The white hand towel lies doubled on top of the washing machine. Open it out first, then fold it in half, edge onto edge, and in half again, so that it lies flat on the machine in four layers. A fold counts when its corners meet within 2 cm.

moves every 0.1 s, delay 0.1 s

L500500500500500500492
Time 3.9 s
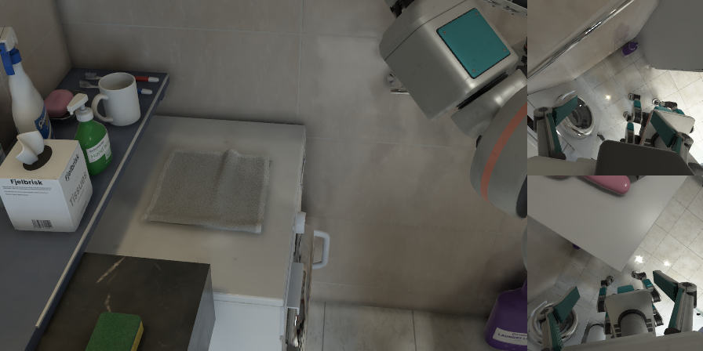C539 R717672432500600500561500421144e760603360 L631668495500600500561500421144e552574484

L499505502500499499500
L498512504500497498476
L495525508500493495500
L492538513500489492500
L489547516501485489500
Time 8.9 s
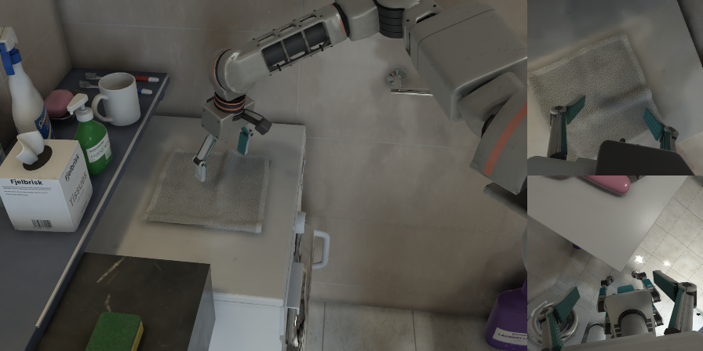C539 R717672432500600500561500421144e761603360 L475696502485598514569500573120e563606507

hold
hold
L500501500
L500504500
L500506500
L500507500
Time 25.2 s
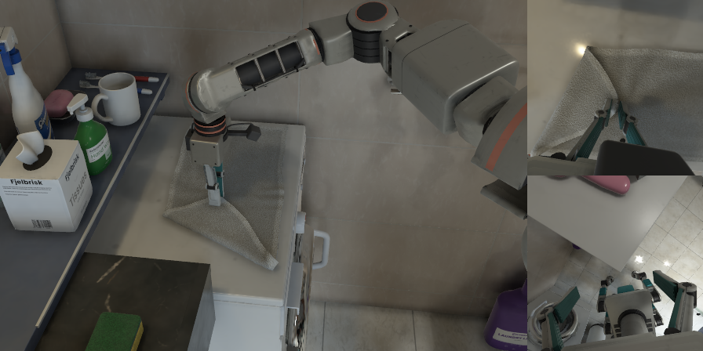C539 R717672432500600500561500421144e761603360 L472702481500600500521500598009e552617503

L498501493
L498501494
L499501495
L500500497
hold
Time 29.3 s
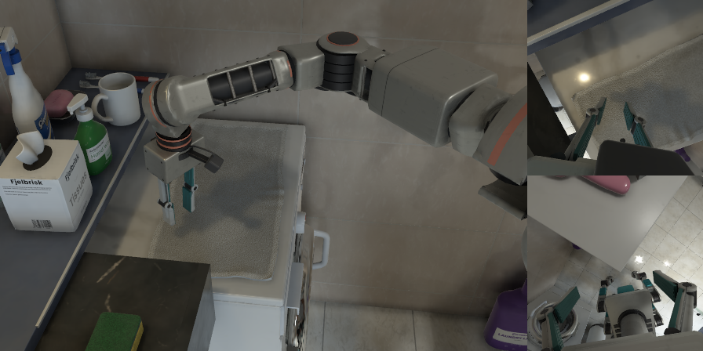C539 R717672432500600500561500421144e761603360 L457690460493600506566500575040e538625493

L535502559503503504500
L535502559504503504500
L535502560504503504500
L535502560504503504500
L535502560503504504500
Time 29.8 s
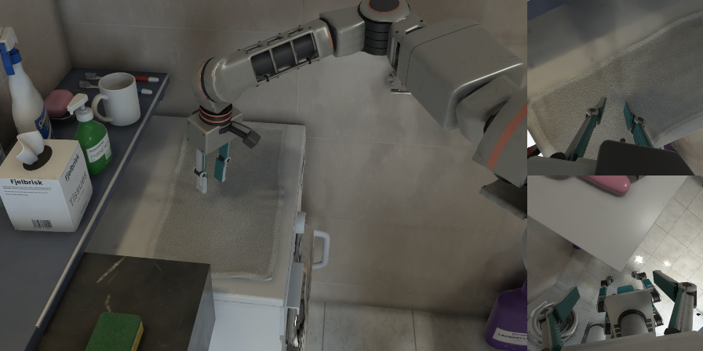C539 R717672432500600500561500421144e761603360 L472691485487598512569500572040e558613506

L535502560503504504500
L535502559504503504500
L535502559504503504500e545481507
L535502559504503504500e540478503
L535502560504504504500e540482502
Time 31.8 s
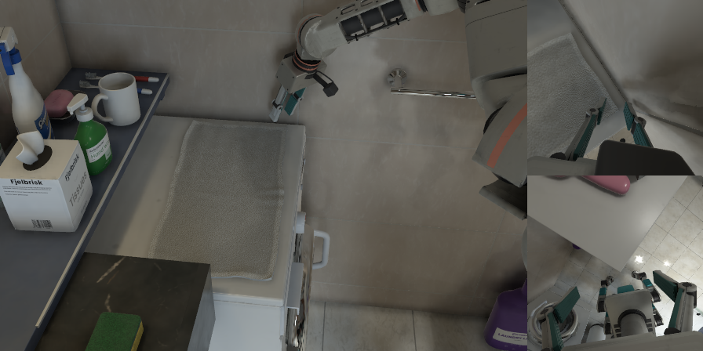C539 R717672432500600500561500421144e761603360 L510694552473592528578503563040e601597512

L498515500499500500500
L498521500
L498521500499500499500e487503501
L499518500e487500500
L500514500e486497499
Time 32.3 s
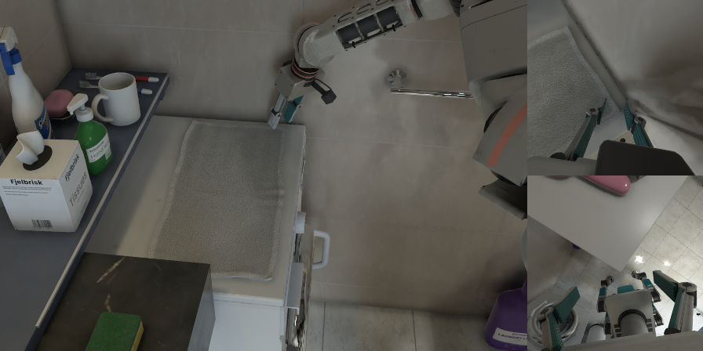C539 R717672432500600500561500421144e761603360 L510700552474593527578504563040e599599512

L500510500e491497499
L500505500500501500490
L498501499
L497500497500500500490
L495500496
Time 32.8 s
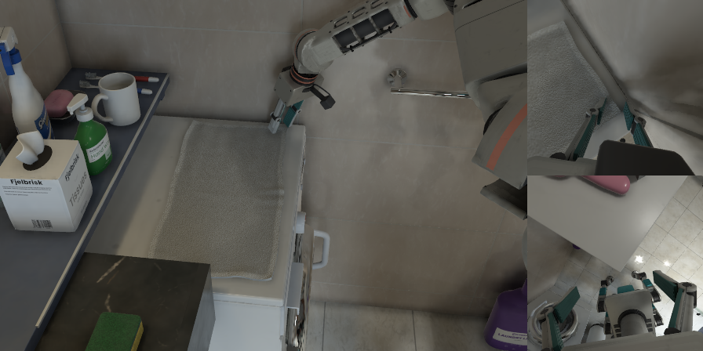C539 R717672431500600500561500421144e761603360 L510703552474593527578504562034e595598512

L495500496500500500490
L494500496500500500490
L494500496500500500490
L494500496500500500490
L495500496500500500490
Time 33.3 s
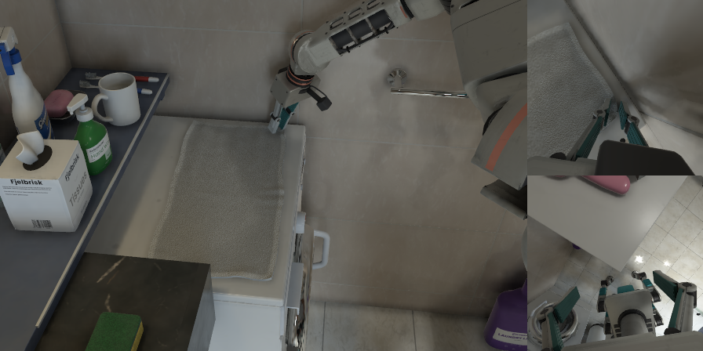C539 R717672432500600500561500421144e761603360 L507703550474593527578503563020e593598512

L496500497500500500491
hold
hold
L500500500500500500495
hold
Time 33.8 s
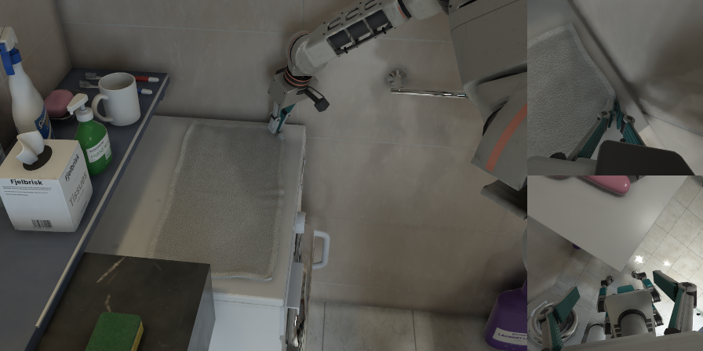C539 R717672432500600500561500421144e761603360 L506703549474593527578503563003e592597511

hold
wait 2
L500494500500500500511
L501488501499500500531
L504484503496500497500
L507486506493500495529
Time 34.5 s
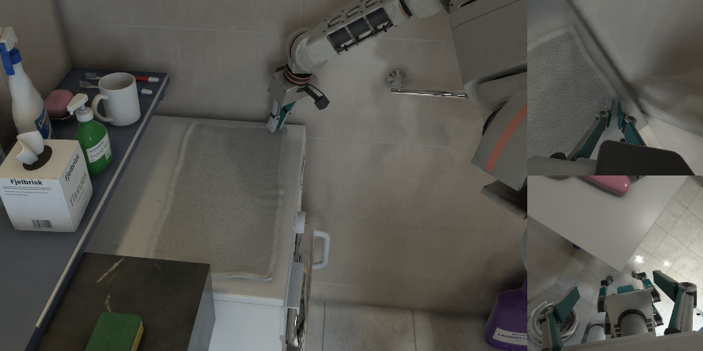C539 R717672432500600500561500421144e761603360 L506701549474593527578504563024e592597511

L506490506492500494500
L505494505493499495500
L503497502
L502498501498500498500
hold
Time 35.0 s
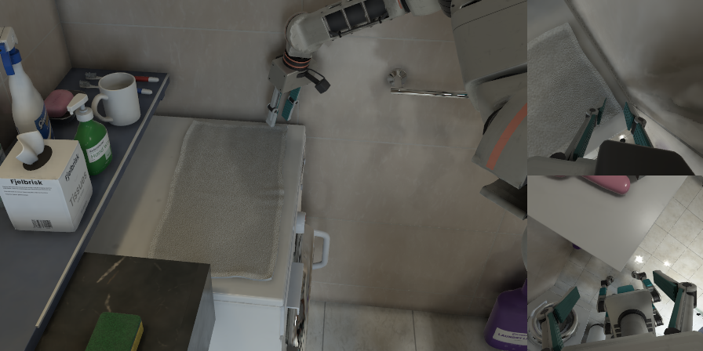C539 R717672432500600500561500421144e761603360 L508697551480596518578504563040e593598512

hold
hold
L503505500
L505510499501499500500
L506513499
L505513499
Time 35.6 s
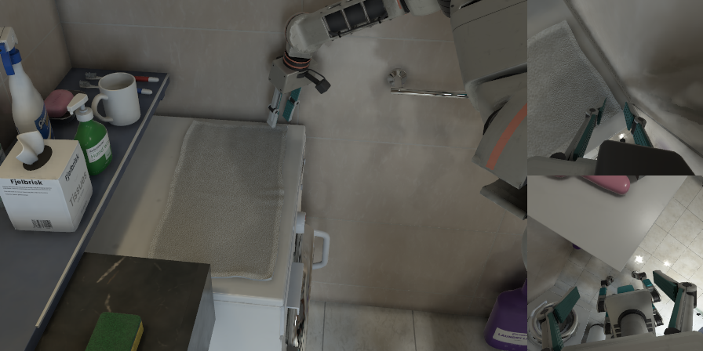C539 R717672431500600500561500421144e761603360 L509698551481597518578504562040e593599512

L503512500
L501511500
L501508500
L500504500500500501490
L499501498
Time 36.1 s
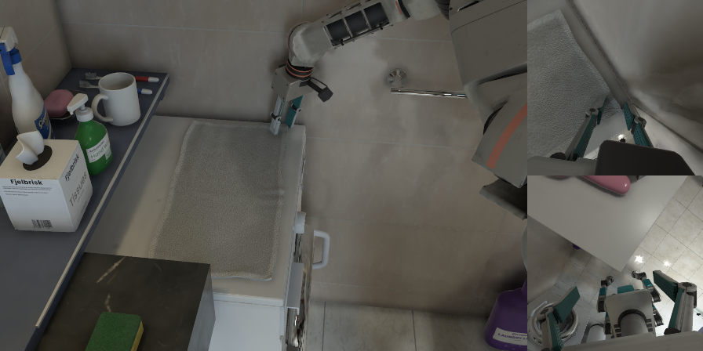C539 R717672432500600500561500421144e761603360 L511703551481596519578503563040e592600512

L497501497500500500480
L495501497
L494500496500500500490
L494500496500500500500
L495500496500500500495
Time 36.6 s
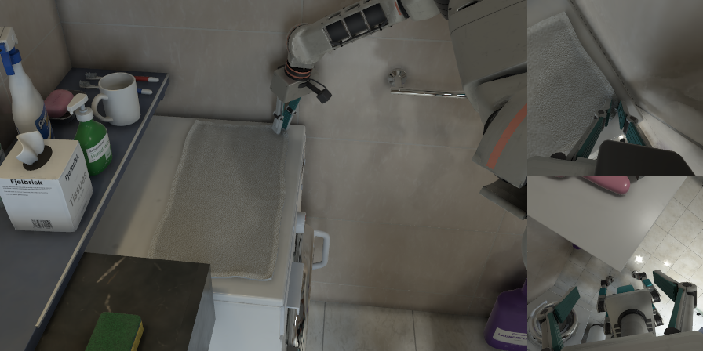C539 R717672431500600500561500421144e761603360 L509703550480596519578504563010e592600512

L495501496500500500495
L495501496
hold
L498500498
hold
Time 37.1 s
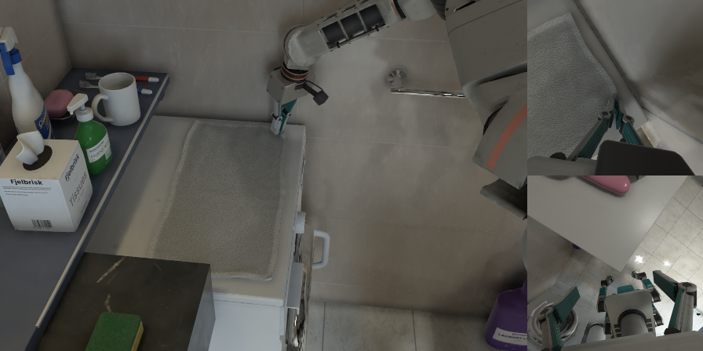C539 R717672432500600500561500421144e761603360 L507703549480596519578504563004e590600512

hold
hold
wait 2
L495494497
L490486493499500499500
L482474487499499498500e492494497
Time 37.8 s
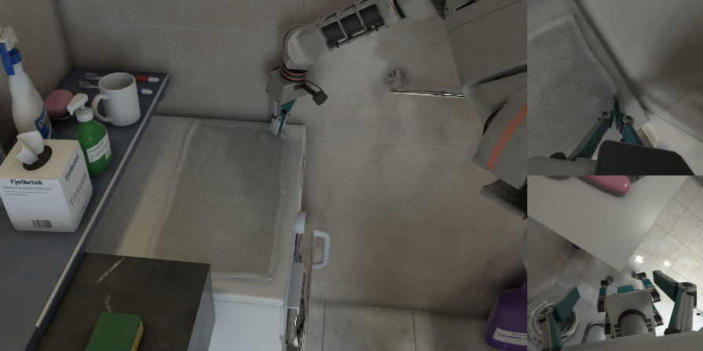C539 R717672432500600500561500421144e761603360 L507703548480596518578504563004e590600512

L476464482498499497500
L471457474498498497500
L468454467497498497500
L468455459497498497500
L469457454497498497500
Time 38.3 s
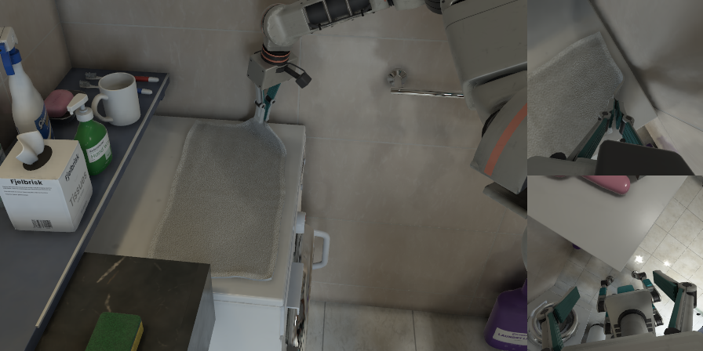C539 R717672432500600500561500421144e761603360 L496687538484597515577503564004e585595510

L473462449497499497500
L476467444497498497500
L479472440497498497500
L481477438497498497500
L484482435497499497500
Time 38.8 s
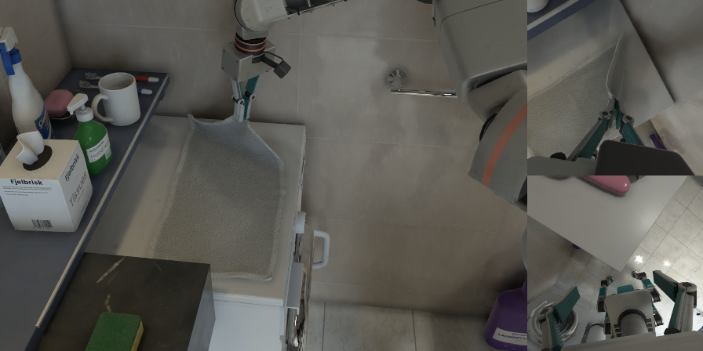C539 R717672432500600500561500421144e761603360 L486672516488599511575502566004e576588505

L487486433497499497500
L491491431497498497500
L495496430497498497500
L498502430497498497500
L500507430497499497500
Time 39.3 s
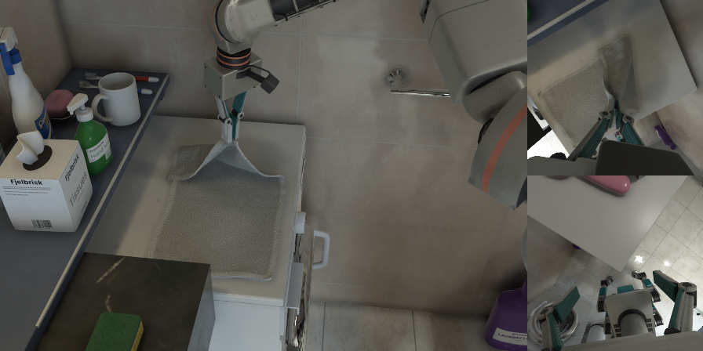C539 R717672432500600500561500421144e761603360 L481667488492599508574501568004e568583499

L504513432496498497500
L508518434496498497500
L511523435496498497500
L514526437497498497500
L517531441497498497500
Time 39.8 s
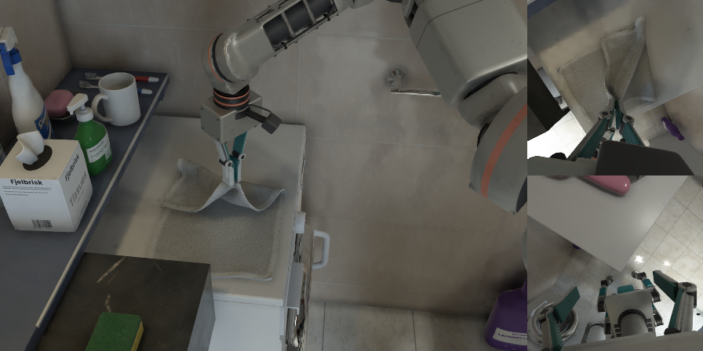C539 R717672432500600500561500421144e761603360 L484674460496600504572500569004e559583495

L520534446497498497500
L520534454497499498500e480529503
L518531463497499498500e484535508
L517528472e488537510
L516527478e490534508
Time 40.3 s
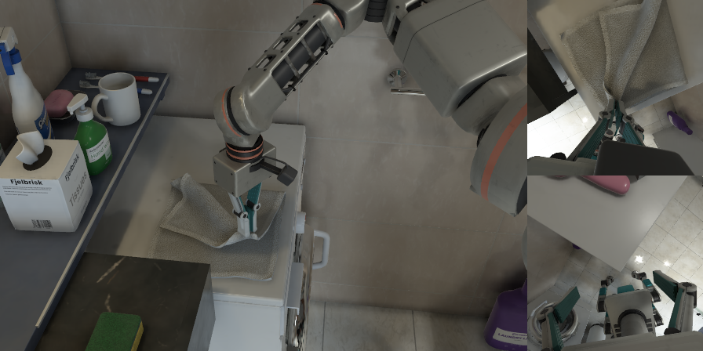C539 R717672431500600500561500421144e761603360 L492687440500600501571500571004e550592494

L516526481e492532507
L515525482e492531505
L514523484e493530504
L513520486e494526503
L509513491e497518503
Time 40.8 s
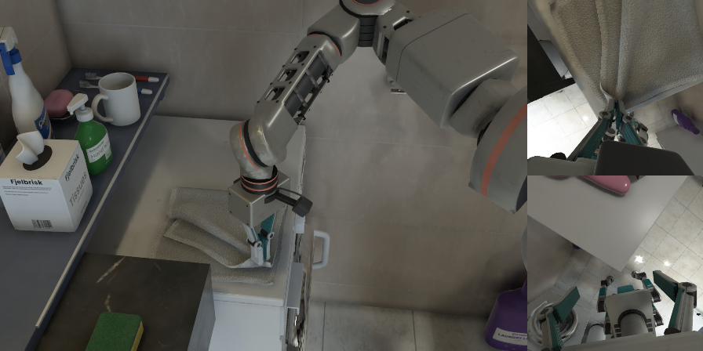C539 R717672432500600500561500421144e761603360 L498698432500600500571500571004e546605497

L504507495e498509501
hold
hold
hold
hold
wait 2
